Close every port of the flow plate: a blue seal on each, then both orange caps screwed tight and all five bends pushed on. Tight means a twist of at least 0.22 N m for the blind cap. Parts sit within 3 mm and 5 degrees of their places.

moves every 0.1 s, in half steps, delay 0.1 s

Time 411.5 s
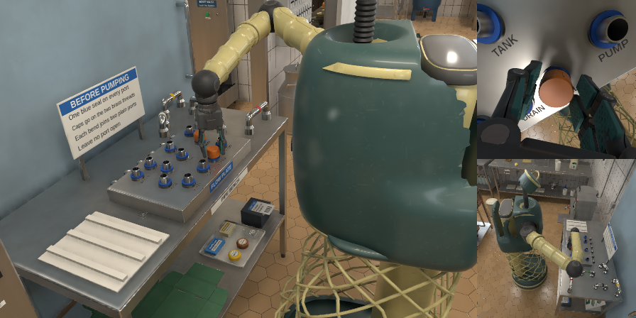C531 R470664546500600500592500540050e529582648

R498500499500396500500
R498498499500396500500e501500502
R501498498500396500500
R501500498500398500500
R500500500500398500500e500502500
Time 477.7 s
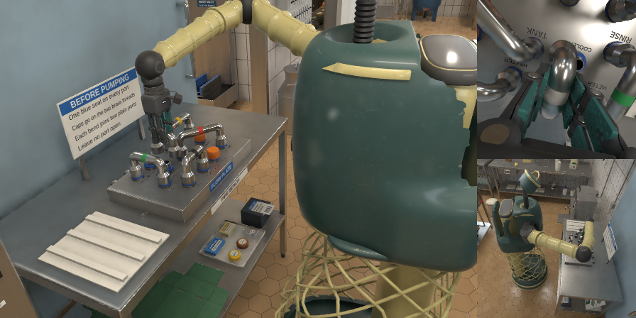C531 R431645541500600500456500410027e506569633

R476498476
R469500470
R474500474
R484502485
R493506494
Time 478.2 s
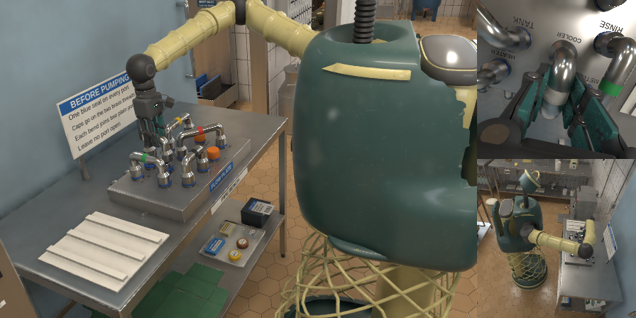C531 R425646536501600500456501410027e499568628

R499512498
R501518498
R501522498
R501522498
R500518500
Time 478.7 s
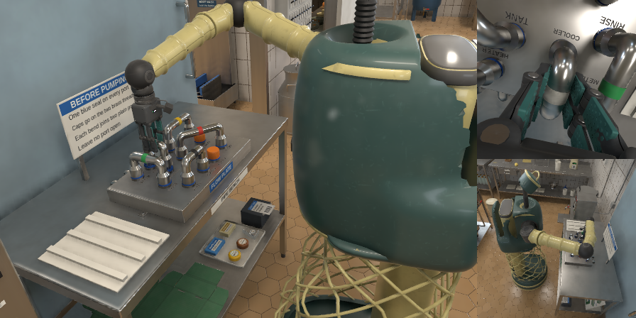C531 R424651535501600500456500410027e497570627

R500512500
R502508501
R500508500
hold
hold
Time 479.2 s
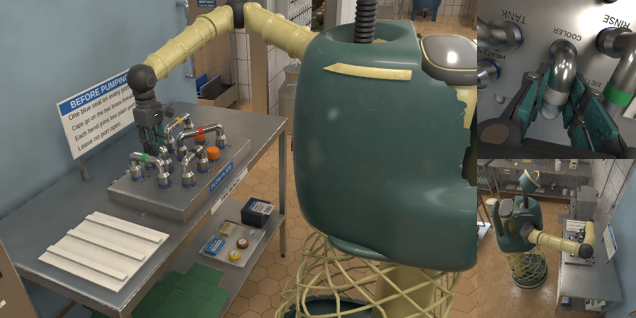C531 R424653535500600500456500410027e497571627

R500504500
R500502500500500500519e498508499
hold
hold
hold
hold
